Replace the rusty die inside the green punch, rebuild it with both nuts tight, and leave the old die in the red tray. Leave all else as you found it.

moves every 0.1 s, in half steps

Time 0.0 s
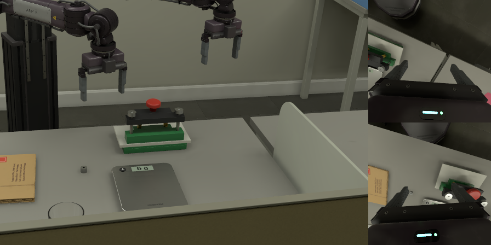C528 R456693648500600500582500557110e373636685 L542680701500600500582500557110e466636749

R497498500500500500460 L497498500500500500460
R494496498496500499460 L490498497500506497460
R490494497490500497460 L479496491499514492460
R479490491481500495500 L460496483501528483500
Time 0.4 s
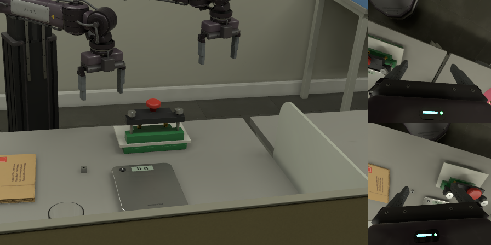C528 R456692648501600496582502557108e371636684 L540680700502600500585498553110e464637751

R471482485468498492460 L436494475501544473500
R462474480456498488460 L415492463505562465460
R456466478450496483460 L399488453510578459460
R458468479454496484473 L402490453512580459463
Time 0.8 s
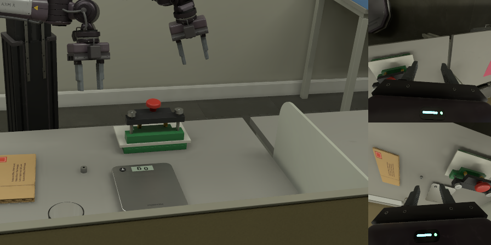C528 R448686644510593466582512556050e352634667 L523678692528596497596473509060e461636770

R464474484461496484500 L414496460514574463500
R472478488468496482500 L429498467515568468500
R473482489475496483500e496412392 L441496471516566470500
R473482492479494481500e514408406 L447494473516566470500
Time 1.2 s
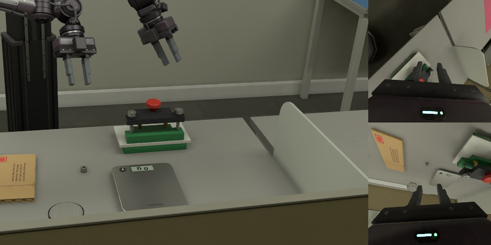C528 R441680640524578442583515554037e347616640 L504678683550586486571450451037e488623781

R473482492484494482500e521412425 L456494478517566472500
R475486496491494483500 L465494483517564475500
R480488497497492482500 L471496485517562475500e575436442
R484492498502492481500 L478496485517562475500e567430435
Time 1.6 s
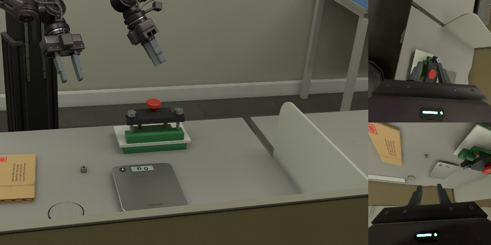C528 R437677638539569439581506558037e352597626 L496677679555578470528449419037e508608770

R487494497507492482500 L484496488517562478500e555428441
R487496500512490484500 L483500489521564481500e545428444
R490496503518490487500 L483502492525570479500
R492498504523492490500 L481502492529574477500
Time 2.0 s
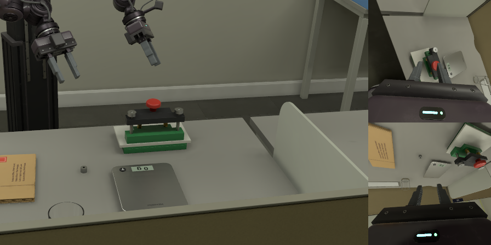C528 R435676637549570448578492563037e347589623 L493677676550575457482461410037e519591757

R493502505528492494500e429494512 L478502493532574479500
R495502503532494502500e448490510 L470504489537574483500
R495504506533496511500 L462506483540576486500
R494504508533498519500e505488494 L455504477544576489500
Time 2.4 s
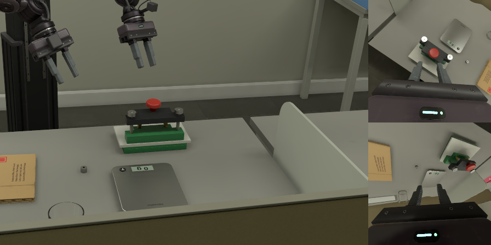C528 R434677639549582470575477562037e335588625 L485678672532583455424493435037e521583749

R492506507533500529500e541488484 L443504472549576493500
R489506504531504538500e568494482 L435502469552578496500
R485504506529506544500e586496484 L425500466556578501500
R487500507525506546500 L424498467553574507500
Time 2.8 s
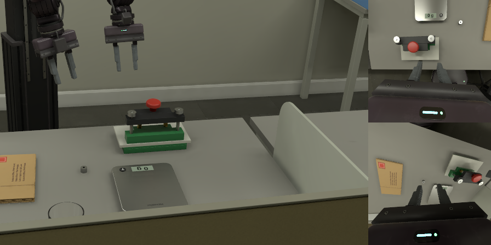C528 R432678639523597490583486554037e347586622 L470679664512597479401510491037e516582727

R487498507520506542500 L429496474545564511500
R491498508514504534500e578488495 L444494481534548512500
R495498506508502522500e558486498 L462496490521530509500
R498498506504500514500 L478498495511516506500
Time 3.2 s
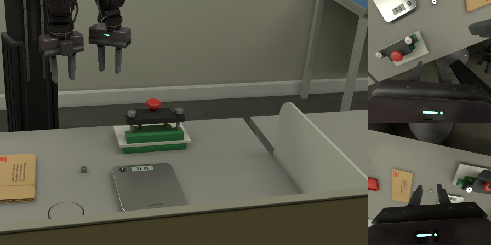C528 R430678640501600500586499551037e362584621 L459678660501600499403501525037e506581711

R499498504
L499498502500502500500
R499498502
hold
hold
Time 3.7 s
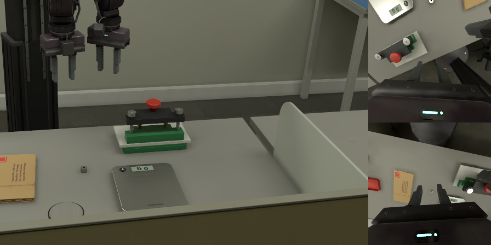C528 R430678640500600500586500551037e364584621 L459678660500600500404500527037e505581710

hold
L499498504
R499498504
hold
L500500503
hold
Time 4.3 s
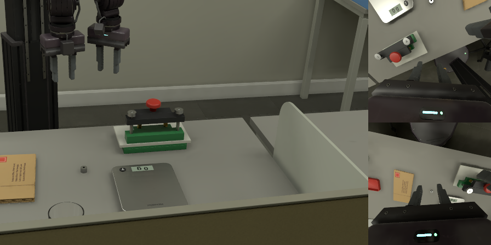C528 R430678640500600500586500551037e364584621 L459678660500600500404500526037e505581710

hold
B502505497
B504513492
B508524485
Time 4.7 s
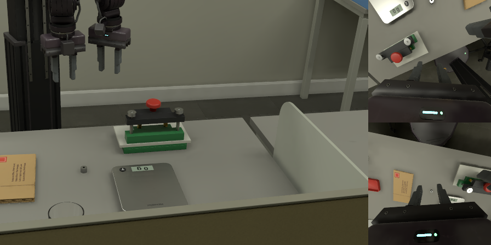C528 R431678641500600500587499550037e365584622 L460678660501600500404501528037e507581709

B511534480
B515542475
B517549470
R502498501 B519554467
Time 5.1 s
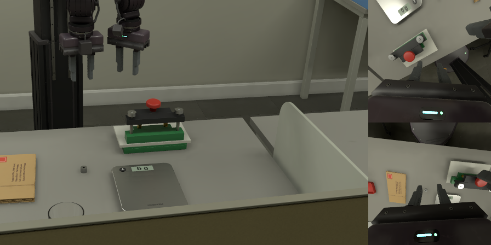C528 R444678643500600500590500543037e375584629 L475678660500600500407500536037e523581706

B521558464
B522559463
B521560463
B521559464
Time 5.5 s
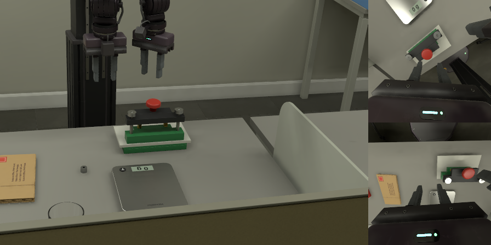C528 R460678645500600500595500532037e389584639 L493678658500600500411500546037e545581698

B520556465
B518550469
B515544473
L493498501500500500500 B512536477
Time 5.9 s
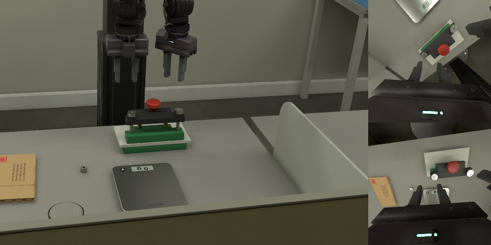C528 R474678644500600500597500523037e403584645 L508678655500600500416500554037e564581689

B509527482
B506518489
B503508495
hold
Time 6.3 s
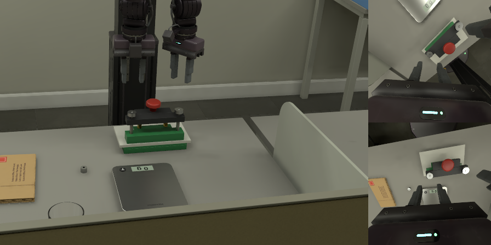C528 R478678644500600500598500520037e408584648 L511678653500600500418500557037e571581685

hold
hold
hold
hold
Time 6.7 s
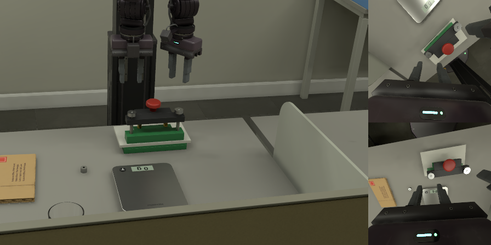C528 R476678644500600500598500520037e408584648 L510678653500600500418500557037e571581685

hold
L501498503
hold
hold
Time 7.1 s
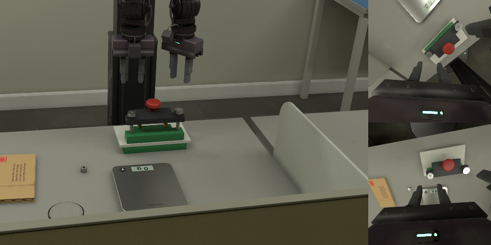C528 R477678644500600500598500520037e408584648 L511678653500600500418500557037e571581685

hold
R499506502e503508499 L501506503e498508499
R501522503e503524499 L501522503e498524499
R501538503e504538499 L501538503e498538499
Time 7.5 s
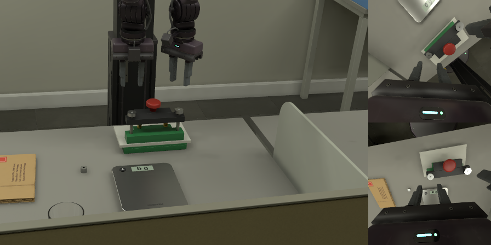C528 R477682644500600500598500520037e408586648 L511682653500600500418500557037e571583685

R499546502e504544499 L499546502e496544499
R499548502e504546501 L499548502e496546499
R499542502e504544501 L499544502e498544499
R501530503e503536499 L499532502e500536500
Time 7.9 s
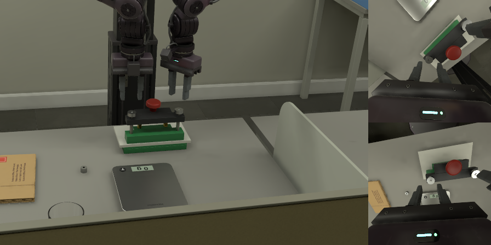C528 R477692644500600500598500520037e408596648 L511692653500600500418500557037e571593685

R501514503e501524498 L501514504e501522498
Re501508498
hold
hold
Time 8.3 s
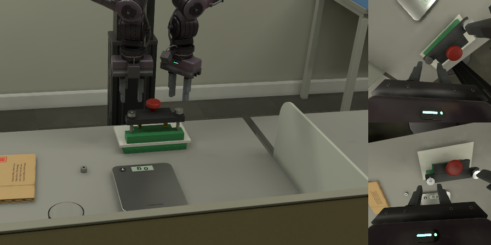C528 R477693644500600500598500520037e408599648 L511693653500600500418500557037e571596685

L499500502
hold
R501504504500512500500 L501506503500506500500
R502510505500528500500 L503516503500512500500
R502526505500536500500 L505534504500512500500
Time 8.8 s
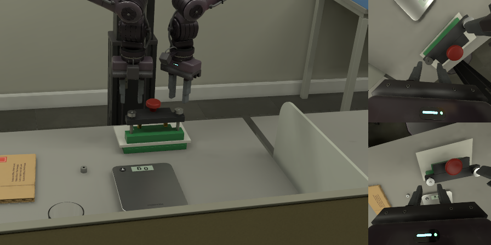C528 R477694644500600500600500510037e408600648 L511695653500600500420500561037e571596685

R502546507500536500500 L505550504500510500500
R501548504500524500500 L501546504
R501540503 L499532502
R499524502498502499500 L501516503
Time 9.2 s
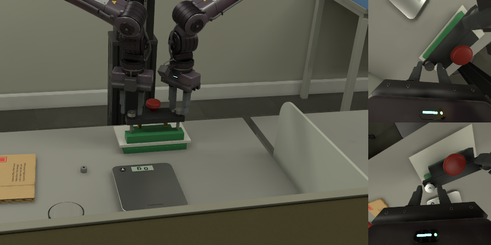C528 R478704645500600501600500492037e410606650 L511704653500600500423500564037e569601685

R499508502
hold
hold
R501498503500500500463 L499500502500500500463
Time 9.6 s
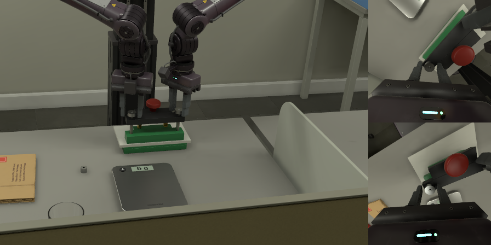C528 R478705645500600500600500492037e410606650 L512705654500600500423500564037e569601685

hold
L499498502
hold
hold
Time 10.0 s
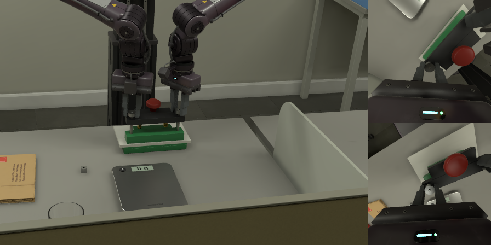C528 R478705645500600500600500491023e410606650 L511705654500600500423500564024e569601685

hold
R499498502500496500500 L499498502500496500500
R499498502500460500500 L499498502500460500500
R499498502500412500500 L499498502498414499500
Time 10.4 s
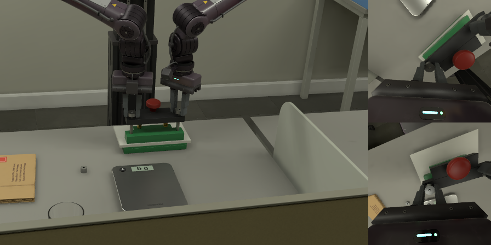C528 R478705645500600500600500503023e410606650 L512705654500600500416500554024e569602686

R499498502500388500500 L499498502498388499500
R499498502500382500500e517470487 L499498502500382500500
R499498502500382500500 L499498502500384500500
R499498502500384500500 L499498502500384500500
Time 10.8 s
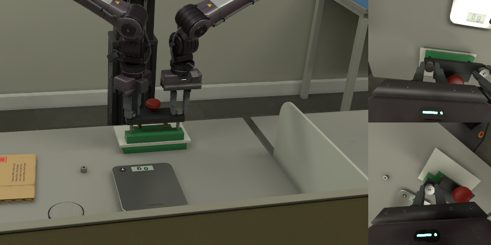C528 R478705645500600500552500585023e413600647 L512705654500600500408500461024e570609690

R499498502500384500500e519468488 L499498502500384500500
R499498502498384499500 L499498502500384500500e497510503
R499498502498384499500 L497498501500384500500e497500497
R499498502500384500500 L497498501500384500500e495498496
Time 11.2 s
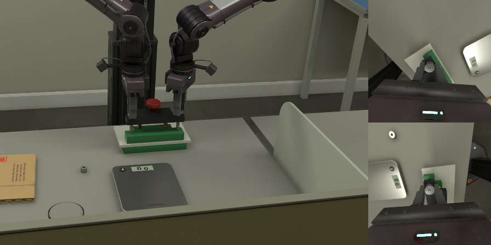C528 R478705645500600500467500594023e417593645 L512705654500600500473500404024e570612692

R499498502500384500500 L497498501500384500500e497498497
R499498502498384499500e516484497 L497498501500384500500e496502499
R499498502498384499500e504498499 L497498501500384500500e497500497
R499498502500384500500e504498499 L497498501500384500500e496502499
